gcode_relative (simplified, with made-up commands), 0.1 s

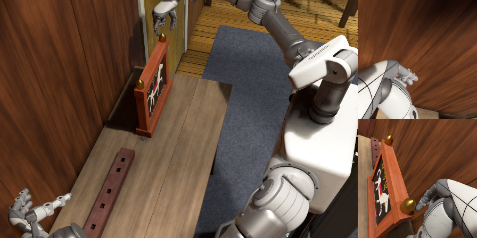R 721 -475 318, 0 1 -100, 58 81 1, 35, tips 13 14 134, 16 83 135, 7 47 80, -11 44 70. L 620 435 487, 12 -91 -40, -92 -25 29, 104, tips 9 10 133, 25 -112 135, 7 -113 135, -11 -113 131. Base. Camera 153 692 1305, 25 -58 -78, -92 -40 0

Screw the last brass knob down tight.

T1 G91 G1 X-3.4 Y8.0 Z-0.6 A-0.3 B0.2 C0.9 S30.7
T1 M100 (thumb) -0.8 -13.8 1.1
T1 M100 (index) -1.7 16.6 1.8
T1 M100 (middle) 0.0 0.0 4.6
T1 M100 (ring) 0.0 0.0 3.6
